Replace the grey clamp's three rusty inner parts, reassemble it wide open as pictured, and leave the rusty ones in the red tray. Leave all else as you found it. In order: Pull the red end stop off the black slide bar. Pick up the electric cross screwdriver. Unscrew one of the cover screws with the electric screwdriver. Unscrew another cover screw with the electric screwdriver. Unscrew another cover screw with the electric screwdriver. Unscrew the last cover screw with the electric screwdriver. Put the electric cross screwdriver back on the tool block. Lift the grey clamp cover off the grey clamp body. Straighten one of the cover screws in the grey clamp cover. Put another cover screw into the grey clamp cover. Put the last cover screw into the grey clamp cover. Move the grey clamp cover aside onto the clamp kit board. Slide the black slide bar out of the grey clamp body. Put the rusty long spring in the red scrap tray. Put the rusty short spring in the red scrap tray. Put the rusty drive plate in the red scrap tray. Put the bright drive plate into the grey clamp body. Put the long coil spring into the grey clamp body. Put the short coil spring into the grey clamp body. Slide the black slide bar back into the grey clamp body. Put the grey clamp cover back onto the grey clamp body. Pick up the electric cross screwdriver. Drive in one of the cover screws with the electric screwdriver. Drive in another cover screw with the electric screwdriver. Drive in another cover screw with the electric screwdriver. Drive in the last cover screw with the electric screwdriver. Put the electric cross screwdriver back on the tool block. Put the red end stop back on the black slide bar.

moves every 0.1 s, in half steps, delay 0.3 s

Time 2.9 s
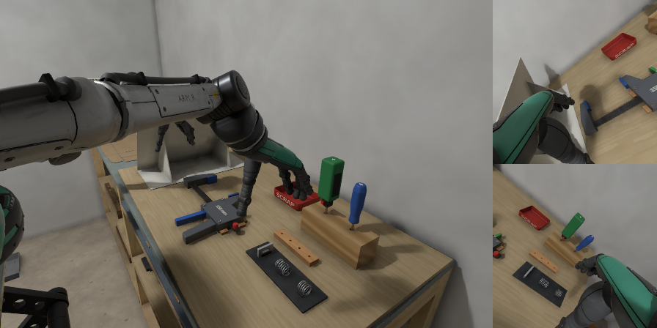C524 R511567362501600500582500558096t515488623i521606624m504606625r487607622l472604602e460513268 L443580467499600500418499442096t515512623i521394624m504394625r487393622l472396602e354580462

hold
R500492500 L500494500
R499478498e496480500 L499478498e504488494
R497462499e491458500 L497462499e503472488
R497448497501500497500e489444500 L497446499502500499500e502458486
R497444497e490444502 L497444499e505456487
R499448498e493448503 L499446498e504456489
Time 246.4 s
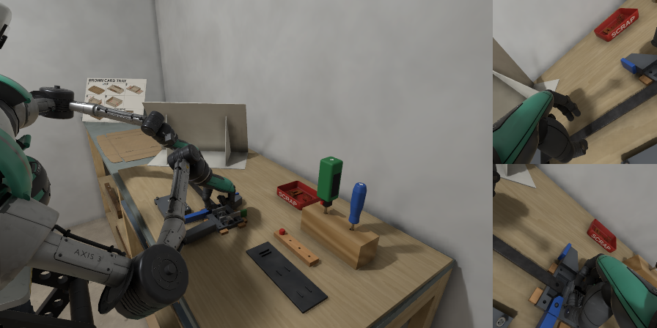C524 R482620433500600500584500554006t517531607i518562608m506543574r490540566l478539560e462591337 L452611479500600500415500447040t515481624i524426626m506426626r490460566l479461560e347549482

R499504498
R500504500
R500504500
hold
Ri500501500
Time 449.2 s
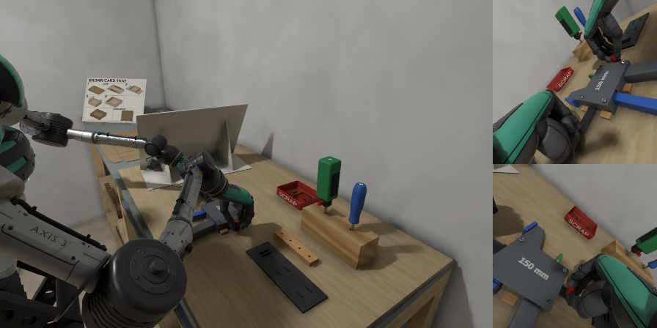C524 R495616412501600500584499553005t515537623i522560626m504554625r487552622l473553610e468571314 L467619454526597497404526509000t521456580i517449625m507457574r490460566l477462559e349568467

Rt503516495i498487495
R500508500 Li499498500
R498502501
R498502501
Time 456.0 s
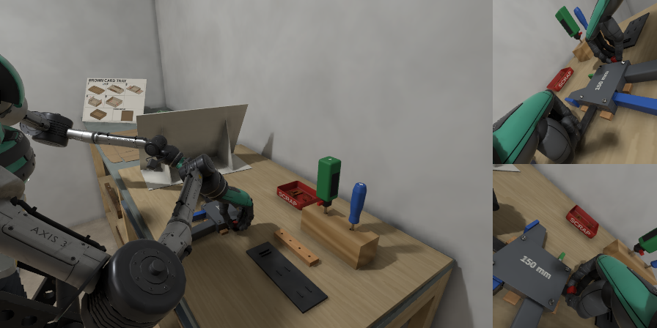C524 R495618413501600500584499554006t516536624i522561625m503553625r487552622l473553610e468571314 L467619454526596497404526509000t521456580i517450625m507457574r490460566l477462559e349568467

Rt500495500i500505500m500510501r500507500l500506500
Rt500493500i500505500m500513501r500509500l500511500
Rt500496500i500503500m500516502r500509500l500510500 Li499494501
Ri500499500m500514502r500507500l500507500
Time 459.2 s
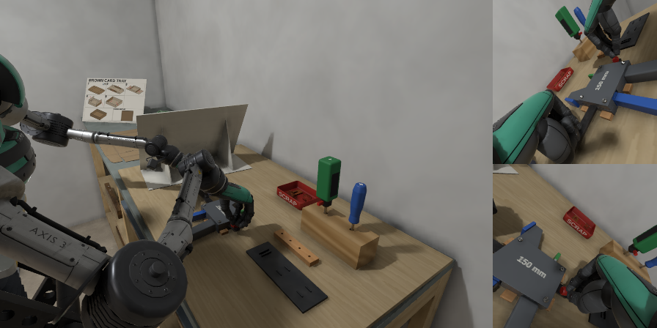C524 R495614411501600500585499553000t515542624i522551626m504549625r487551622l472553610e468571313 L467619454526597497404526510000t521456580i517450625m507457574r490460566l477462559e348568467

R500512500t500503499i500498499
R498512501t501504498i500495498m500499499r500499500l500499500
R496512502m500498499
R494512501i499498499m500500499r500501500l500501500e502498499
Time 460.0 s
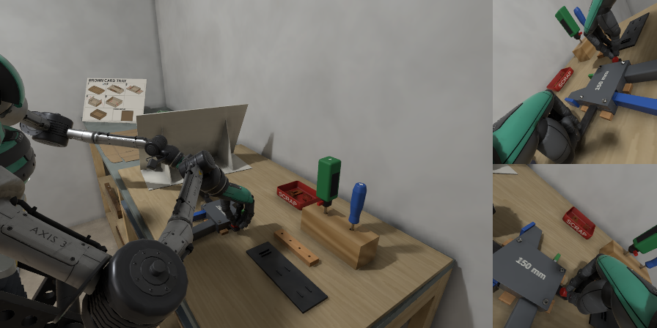C524 R495615412501600501585499553000t515541624i521551625m504549625r487549622l473551609e469570313 L467619454526597497404526510000t521456580i517450625m507457574r490460566l477462559e348568467

R498514496 Li499495501
hold
R496516500
hold
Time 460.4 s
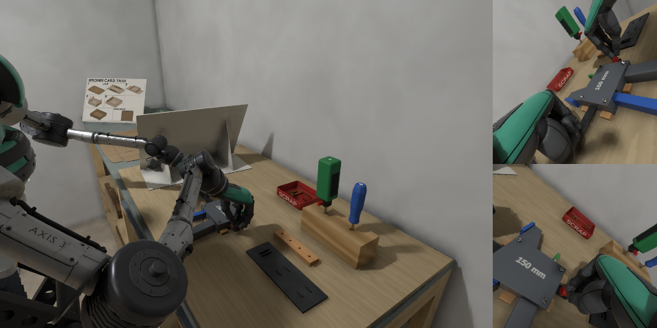C524 R495615411501600501585498553000t515541624i522551626m504549625r487547622l472549609e469570312 L467619454526597497404526509000t521456580i517449625m507457574r490460566l477462559e348568467

hold
hold
R498496495
R500480491
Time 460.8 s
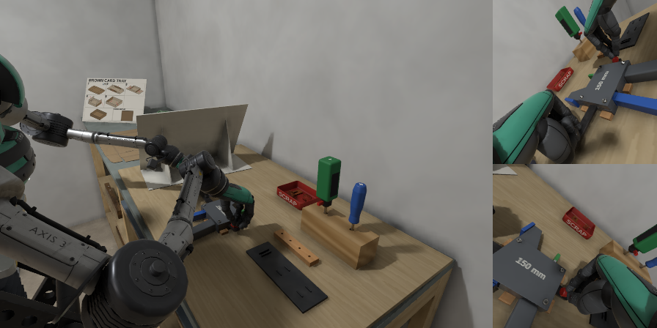C524 R496615411501600501585498553000t515541624i522550625m504548625r487547622l472549609e469570313 L467619454526597497404526510000t521456580i517450625m507457574r490460566l477462559e348568467

R507466486i499496499r500502500l500502500
R512462482t501504499i499498499m500501499r500504500l500504500
R509476485m500501500
Ri500498499
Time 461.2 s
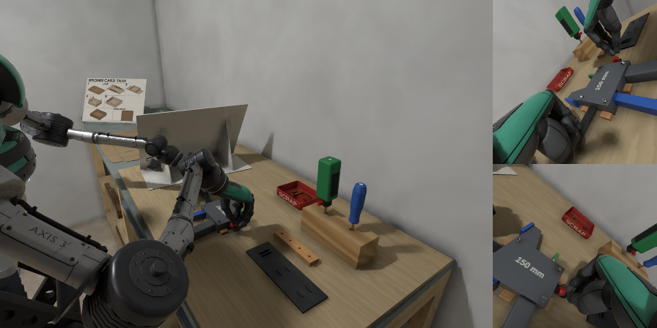C524 R495612410500600500585499553000t515540624i522550625m504548625r487547622l472549609e469570312 L467619454526597497404526509000t521456580i517450625m507457574r490460566l477462559e348568467

R500498500t501504499
Ri501500500
Ri501503501
Rt500498501i501510503m500497497r501499499
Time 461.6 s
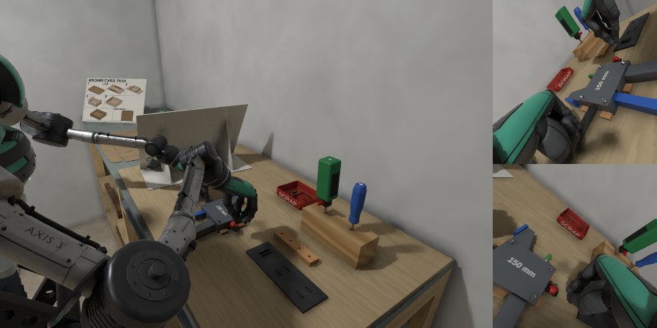C524 R497608408500600500585500553000t514539624i521548625m504550625r487551622l472553609e470568309 L467619454526597497404526509000t521456580i517450625m507457574r490460566l477462559e348568467

Rt500481503i501524504m501490484r502491491l503497497
Rt499470503i499542502m502489466r503483472l508486485
Rt501460499i495546496m502497458r503488455l509483466
Rt501465496i496530496m501504469r501499461l503490460
Rt501478496i494518495r499507476l499500471
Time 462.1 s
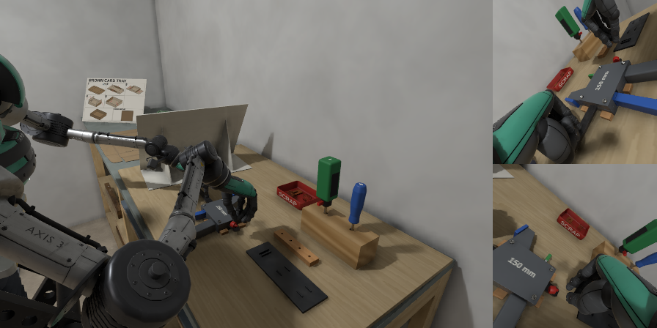C524 R497608408500600500585500553002t514535626i522559628m505545619r488548619l473552609e470568310 L467619454526597497404526510000t521456580i517450625m507457574r490460566l477462559e348568467

Rt500489497i497509497m500503495r499504491l499503487
Rt500496499l500501496
Rr500500498
Rl500500499
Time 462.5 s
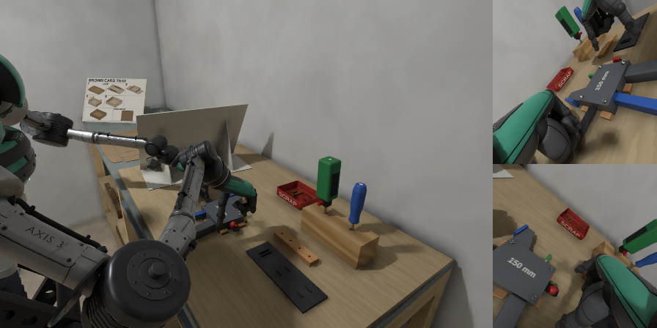C524 R497608408500600500585500553064t515492624i517600626m506542576r491539570l480536566e470568310 L467619454526597497404526510000t521456580i517450625m507457574r490460566l477462559e348568467

R500500504494498496500t500511501i499495501l500502498
R495502509485492487500t500512501i499489501
R493502514478488479500t500512501i500488501 Li499495501
R491504515473488479500t500511500i500487500
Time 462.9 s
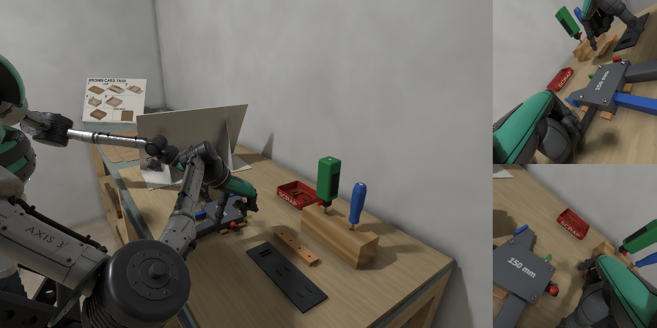C524 R497608408500600500585500553072t515488623i516605624m506544574r490540566l479537562e470568310 L467619454526597497404526510000t521456580i517450625m507457574r490460566l477462559e348568467

R489504516472488477500t500513500i500487500
R489504514472488477500t500512500i500487500
R490504513472488477500t500512500i500487500e503488542
R489504516473486479500t500510500i500488500
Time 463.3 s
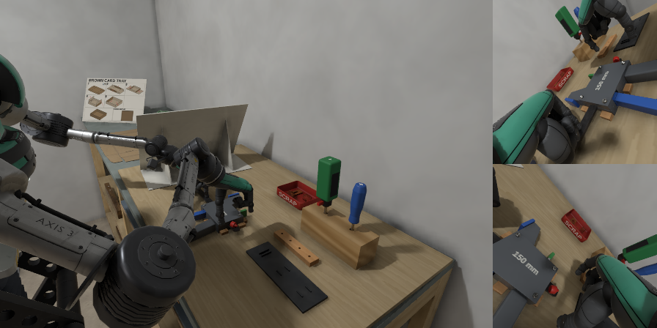C524 R496608410512598486581498559050t515503625i515591625m506544574r490540566l479539560e471567316 L467619454526597497404526509000t521456580i517450625m507457574r490460566l477462559e348568467

R489506516475488478500t500509500i500490500
R490504513476488480500t500508500i500495500
R493502510482490484500t500502500i500497500
Rt500503500
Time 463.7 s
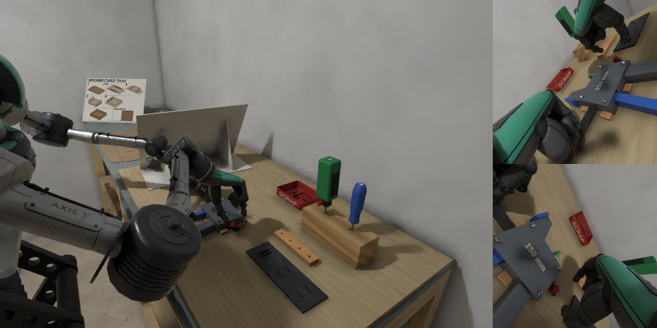C524 R494609412529590469574499567026t515518624i515574625m506544574r490540566l479539560e471565326 L467619454526597497404526510000t521456580i517450625m507457574r490460566l477462559e349568467

Rt501505499i501493499l500500499
Rt500502500i500499500
hold
hold
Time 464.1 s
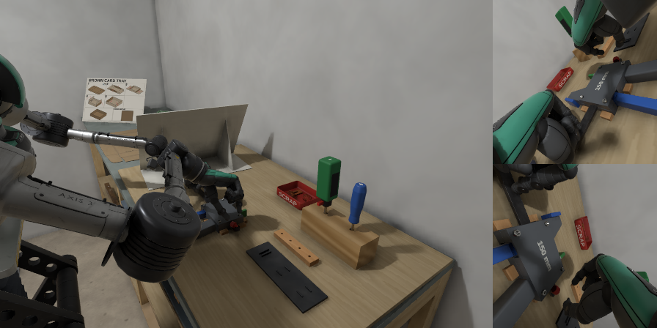C524 R493609414541582460570499571017t515524625i515569625m506544574r490540566l479539560e470564331 L467619454526597497404526510000t521456580i517450625m507457574r490460566l477462559e349568467

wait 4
R500506500
R500516500
R500522500
R500522500 Li499494501
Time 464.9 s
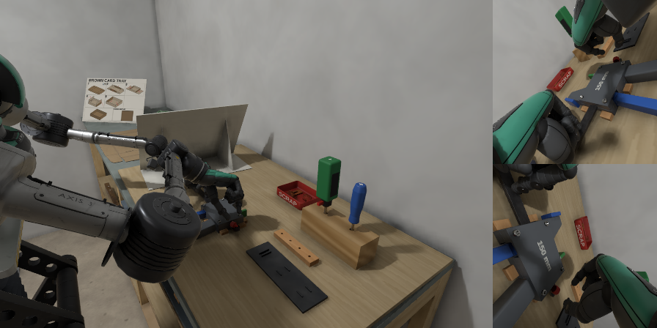C524 R493609413541582461570499571015t515526625i515567625m506544574r490540566l479539559e471564331 L467619454526597497404526509000t521456580i517450625m507457574r490460566l477462559e348568467

R500516500
R501508502
hold
hold
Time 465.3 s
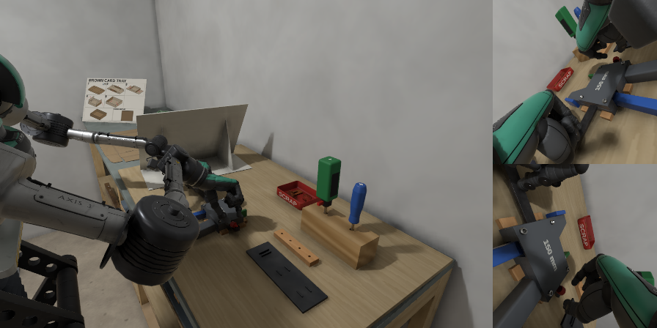C524 R493613413541582460570500571015t515526625i515567625m506544574r490540566l479539559e470566331 L467619454526597497404526509000t521456580i517450625m507457574r490460566l477462559e348568467

hold
R500510500
R501520502
R501522502
R500516500
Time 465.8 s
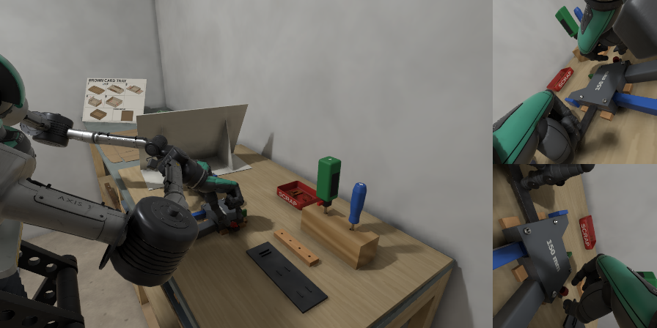C524 R493614414541582460570499571015t515526625i515567625m506544574r490540566l479539559e469566331 L467619454526597497404526510000t521456580i517450625m507457574r490460566l477462559e348568467

R500508500
hold
hold
Rt500505500i500495500
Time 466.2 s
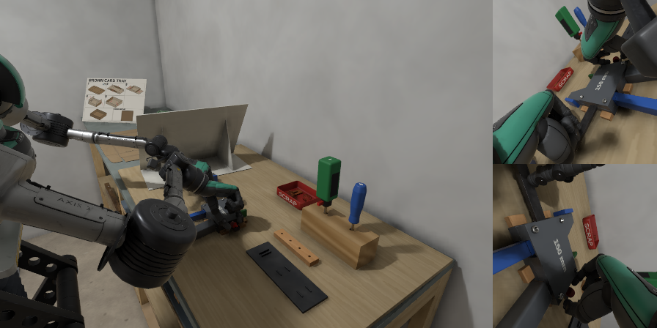C524 R493618414541582460570499571015t515526625i515567625m506544574r490540566l479539559e468567332 L467619454526597497404526510000t521456580i517450625m507457574r490460566l477462559e348568467

hold
Rt500505500i500495500
Rt500505500i501495500
Rt500505500i501495500
Rt500505500i501494500
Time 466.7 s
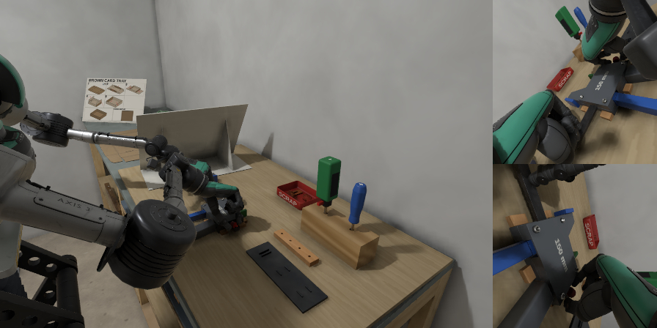C524 R493618414541582461570499571010t515529625i515564626m506544574r490540566l479539559e468567332 L467619454526597497404526509000t521456580i517450625m507457574r490460566l477462559e348568467

Rt500502499i500496499
Rt500506497i501492497m500500499r500501499l500500499
Rt501508497i502491497m500500497r500500497l501500497
Rt501506498i501496498
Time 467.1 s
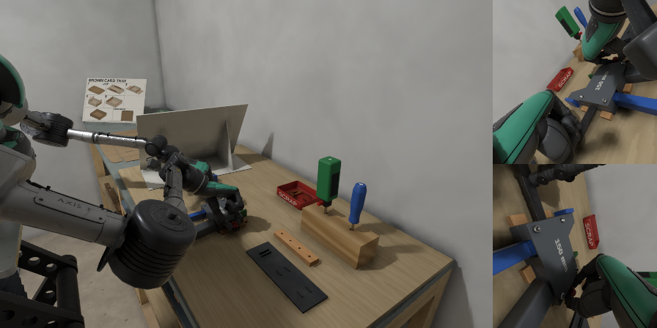C524 R493618414541582461570499571005t515533625i516561626m506544574r490540566l479539559e468567332 L467619454526597497404526510000t521456580i517450625m507457574r490460566l477462559e348568467

Rm500500497r500500497l501500497
Rt500505499m500500497r500500497
Rm500500497r500501498l500501498
hold
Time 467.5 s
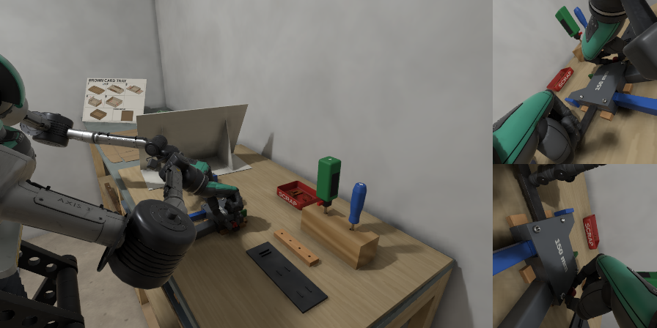C524 R493618414541582461570499571004t515533624i516560625m506544572r490540563l479539557e468567332 L467619454526597497404526510000t521456580i517450625m507457574r490460566l477462559e348568467

hold
Rm500500499r500501499
hold
hold
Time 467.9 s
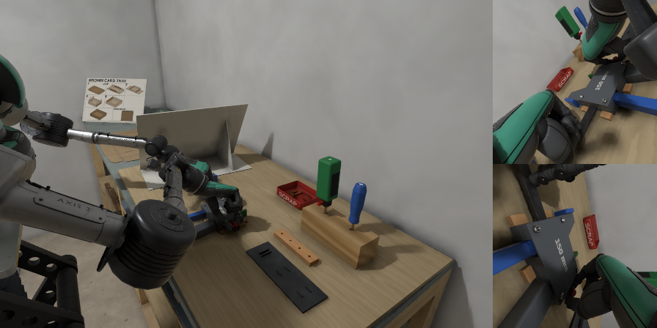C524 R493618414541582461570499571004t515533624i516560625m507544568r490541561l479540554e468567332 L467619454526597497404526509000t521456580i517450625m507457574r490460566l477462559e348568467

R500492500 Li499495501
R500482500
R504472498
R505470496501502502500e513484494
R506476493509502509500
R506484493518504516500
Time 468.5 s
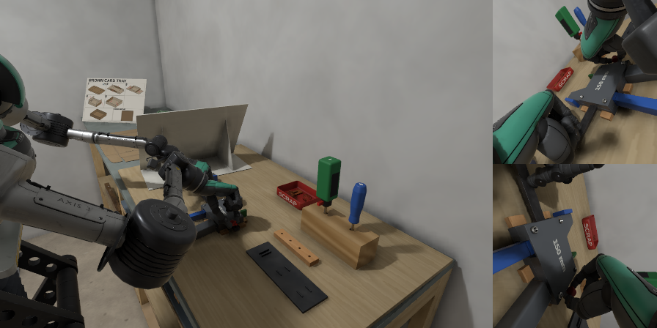C524 R493616414541582461570499572004t515533624i516561625m507544568r490541560l479540554e469567331 L467619454526597497404526509000t521456580i517450625m507457574r490460566l477462559e348568467

R506492493525506522500
R506496495528506523500
R506498495530506524500
R506496495530508524500
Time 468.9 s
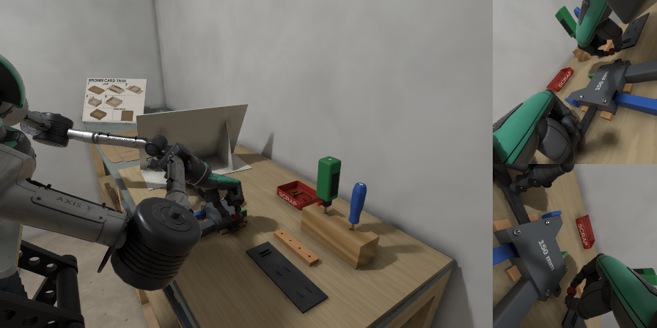C524 R494611413536587466571499570004t515533624i516561625m507544568r490541560l479540554e471565328 L467619454526596497404526510000t521456580i517450625m507457574r490460566l477462559e348568467

R506498495530508524500
R506498493530506524500
R506500493529506522500
R505500496528506523500e496502456
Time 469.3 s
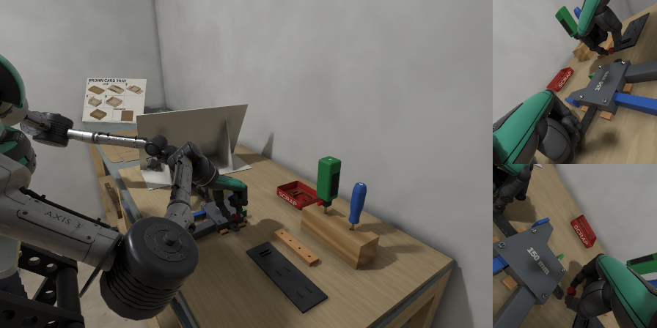C524 R494611412519597484575496566004t515533624i516561625m507544568r490541560l479540554e471567318 L467619454526597497404526510000t521456580i517450625m507457574r490460566l477462559e348568467

R505500496528506525500
R506500495530506524500
R506502493530506524500t501506498i500495499m500500499
R506502493530508524500t501505499
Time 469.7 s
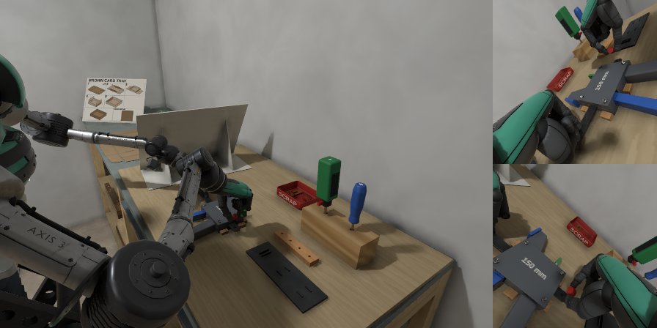C524 R495611412503600505579495562004t515533624i516561625m507544568r490541560l479540554e470568309 L467619454526597497404526509000t521456580i517450625m507457574r490460566l477462559e348568467

R506502493530508524500
R505502496530506524500
R506502495529506522500 Li499494501
R504504494528506525500
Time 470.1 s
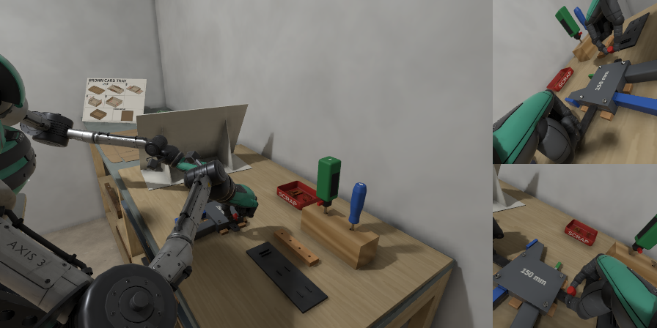C524 R495611411487595527582495557004t516534624i515561625m507544567r490541560l479540554e468570300 L467619454526597497404526510000t521456580i517450625m507457574r490460566l477462559e348568467

R504504494528506525500
R505504496530506524500e490500474
R505506496529506522500
R503506497529506522500
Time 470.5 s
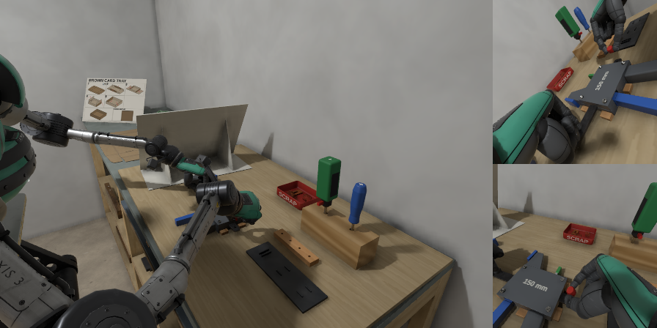C524 R495611411473584547585498552004t516533624i515561625m507544567r490541560l479540554e465571293 L467619454526597497404526509000t521456580i517450625m507457574r490460566l477462559e348568467

R503508497527506521500
R501512497521506517500
R501518502511504510500
R498522505
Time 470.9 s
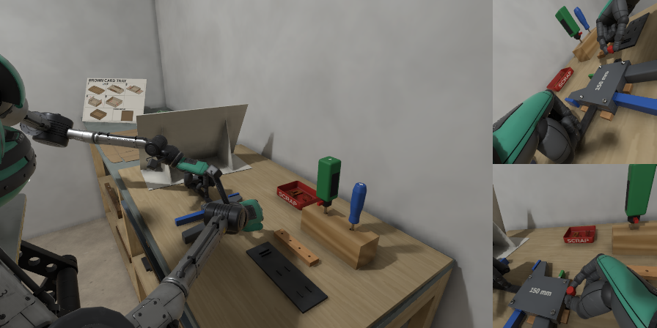C524 R496611411463567565588501548004t516533624i515561625m507544567r490541560l479540554e462571289 L467619454526597497404526509000t521456580i517450625m507457574r490460566l477462559e348568467

hold
R498506501
hold
hold
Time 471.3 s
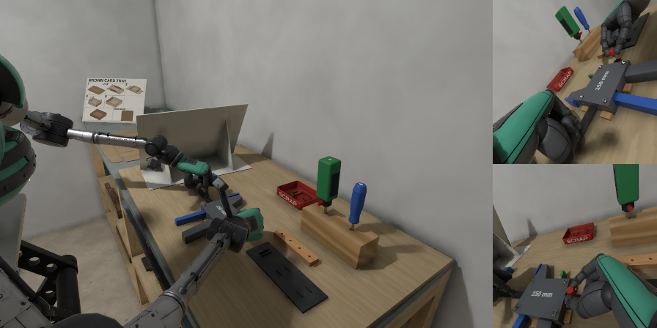C524 R496614411460556572589504546004t516533624i515561625m507544567r490541560l479540554e461572289 L467619454526597497404526509000t521456580i517450625m507457574r490460566l477462559e348568467

R501504502
R501508502
R498510501
R498510501
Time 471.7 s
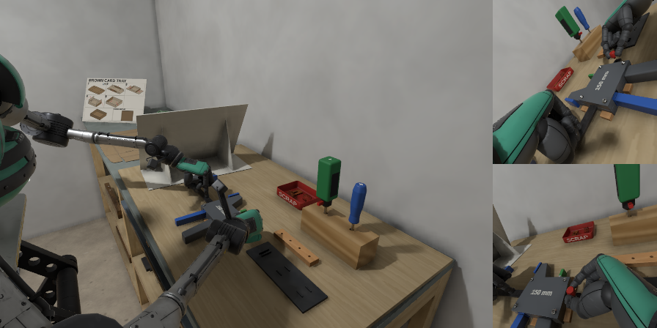C524 R495615411460557572589503546004t516533624i515561625m507544567r490541560l479540554e461573289 L467619454526597497404526510000t521456580i517450625m507457574r490460566l477462559e348568467

R498508501
hold
Li499495501
hold
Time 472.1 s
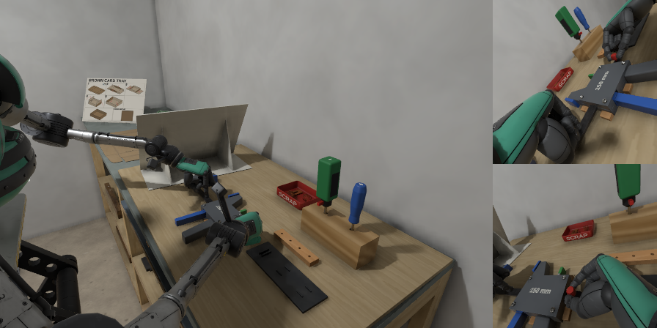C524 R495617412460557572589503546004t516533624i515561625m507544567r490541560l479540554e461573289 L467619454526597497404526510000t521456580i517450625m507457574r490460566l477462559e348568467

Rt499505499
hold
R502500499
R502504499
R502506499
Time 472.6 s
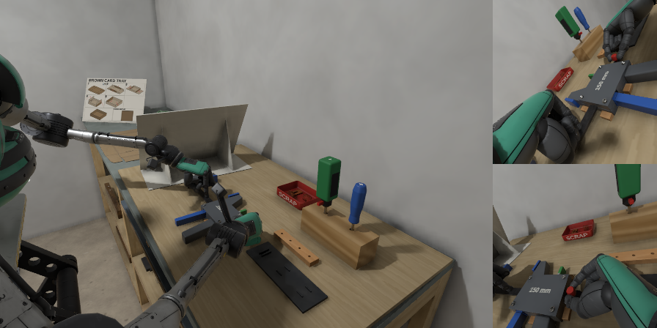C524 R495617412460557572589503546004t515533624i515561625m507544567r490541560l479540554e461573289 L467619454526597497404526510000t521456580i517450625m507457574r490460566l477462559e348568467

R500506500
R500508500
R500508500
R500508500t500506498i501494498
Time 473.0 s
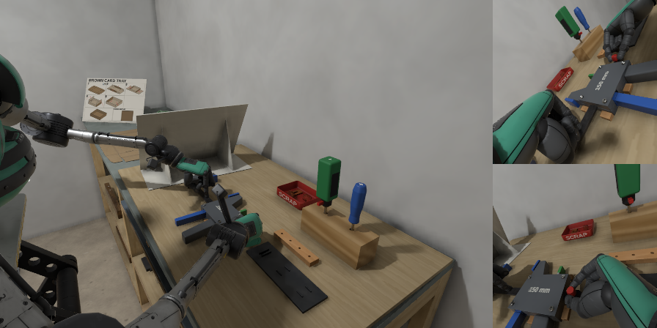C524 R495618411460557572589503546004t515533625i515561625m507544567r490541560l479540554e461573289 L467619454526597497404526510000t521456580i517450625m507457574r490460566l477462559e348568467

Rt500507498i501493498m500500499r499501499l500501499
R500506500t500508497i501492497m500500498r499501498l500501498
Rt500509497i501491497m500500497r500501497
Rt500510497i502489497l500500498
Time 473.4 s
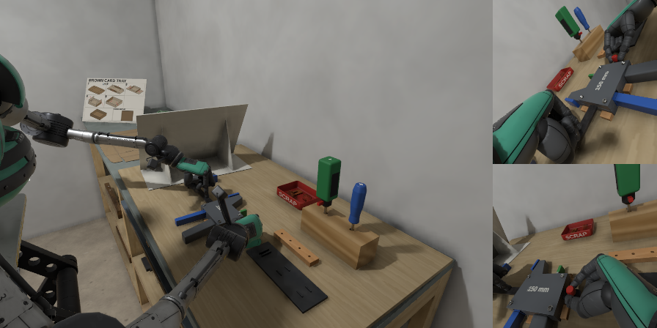C524 R495619411461556572589503546003t516534624i516560625m507544567r490541560l479540554e461573289 L467619454526597497404526509000t521456580i517450625m507457574r490460566l477462559e348568467

Rt500512496i502487496
Rt501516494i503483494
Rt501517494i503483494m500501499r499501499
R500506500i503482493l500501500
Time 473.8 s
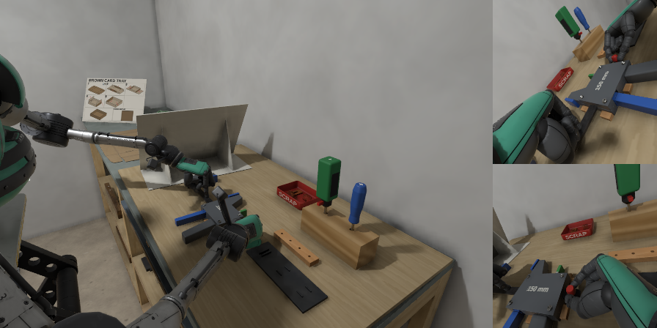C524 R495619411461556572589503546003t516535624i516560625m507544564r490542557l478541552e461573290 L467619454526597497404526509000t521456580i517450625m507457574r490460566l477462559e348568467

hold
R500506500
R501506502
R499506503
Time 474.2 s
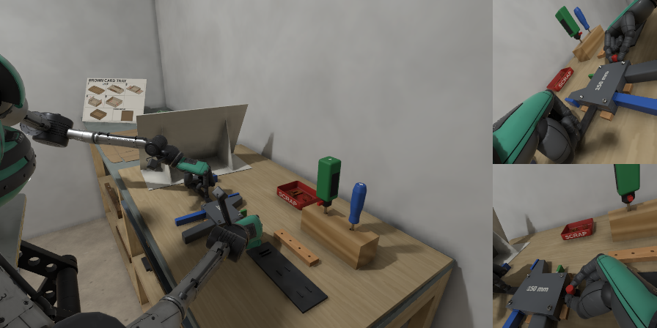C524 R495619411461556573589503546003t516535624i516560625m507545563r490543556l478542551e461573290 L467619454526597497404526509000t521456580i517450625m507457574r490460566l477462559e348568467

hold
R498506501
R497508499
hold
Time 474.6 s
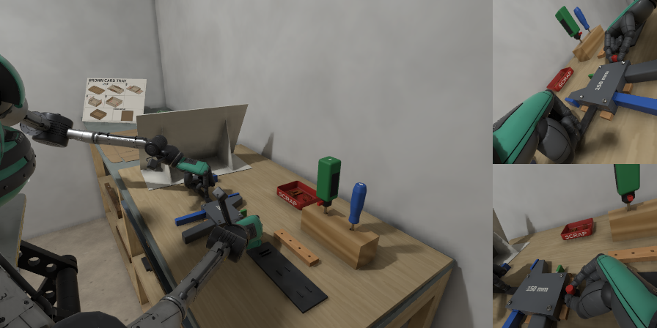C524 R496619411461556573589503546003t517535624i516560625m507545563r489543556l478542551e461573290 L467619454526597497404526509000t521456580i517450625m507457574r490460566l477462559e348568467

R498508501
hold
R498506501
hold
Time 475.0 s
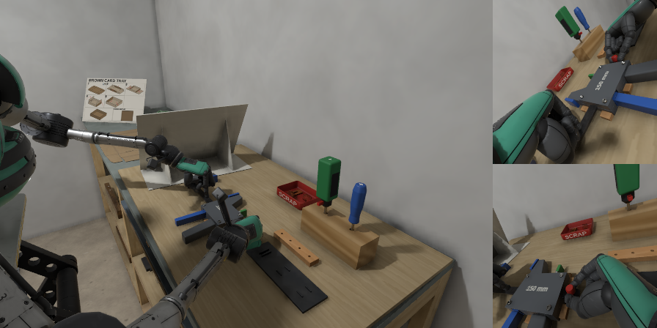C524 R496620411461556573589503546003t517535624i516560625m507545563r489543556l478542551e461574290 L467619454526597497404526509000t521456580i517450625m507457574r490460566l477462559e348568467

hold
R497504499 L500484500
L503464497
R497502499 L515456480498500501500i500499500
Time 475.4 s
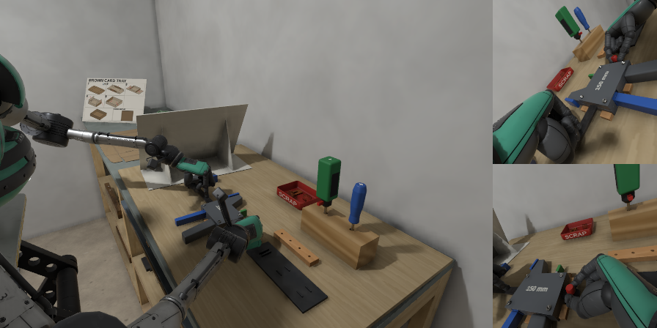C524 R496620411461556573589503546003t517535624i516560625m507545563r489543556l478542551e461574290 L467619454526597497404526509000t521456580i517450625m507457574r490460566l477462559e348568467

L527464457i500502500
L541476436496500500500i500502500
L551484423494500501500e557526477
L554492415494500501500e564526472
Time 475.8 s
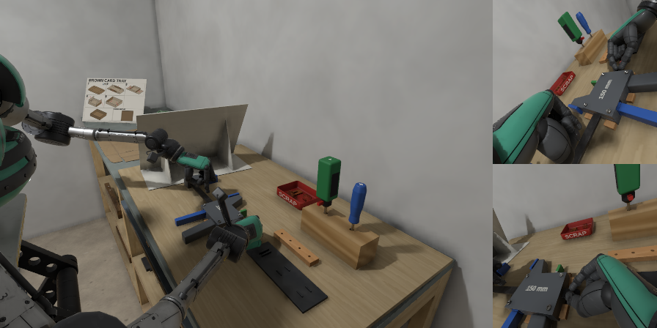C524 R496620411461557572589503546000t517538623i517556624m507545563r489543556l478542551e461574290 L469613451525597496404525509000t521456580i517451625m507457574r490460566l477462559e349567468

L556490414496500500500
L554492415494500501500
L552492420494500501500
L542498433
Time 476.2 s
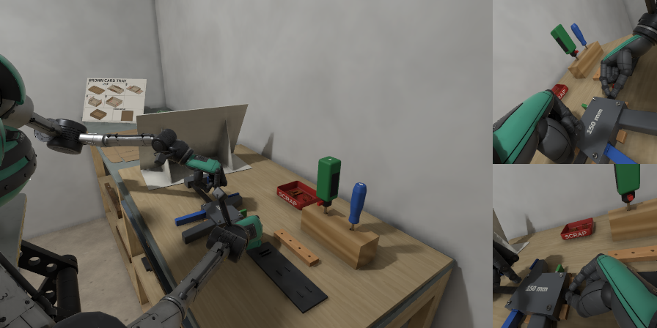C524 R496620411461557572589503546000t517538623i517556624m507545563r489543556l478542551e461574290 L480610435525597492404525508000t521456580i517453624m507457574r490460566l477462559e361572463

L532504449497500499500
L521512464
L514518476
L508514488
